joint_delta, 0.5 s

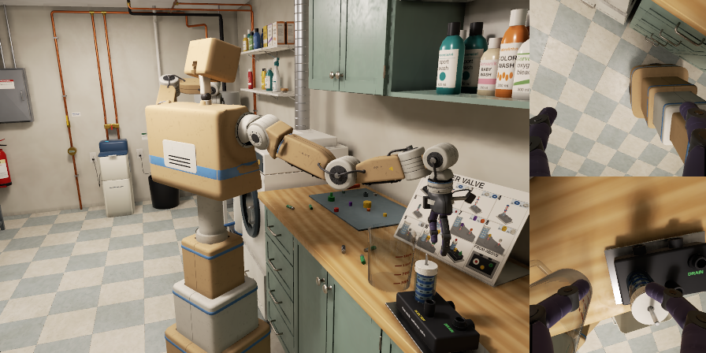R joints 16 63 69 48 14 -109 50, 101 -824 187, 3 -6 -100, -80 -60 1, 59, tips 0 -38 146, 0 37 147. L joints 132 48 -122 106 -84 26 -129, 366 366 276, 0 0 -100, 0 -100 0, 126, tips 0 75 146, 0 -74 147. Torso joints 617. Base. Camera -915 -1147 642, 71 66 -26, 68 -74 -2

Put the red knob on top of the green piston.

R637397354631499487524499t500500500 L501501501502500500501500 B500500500
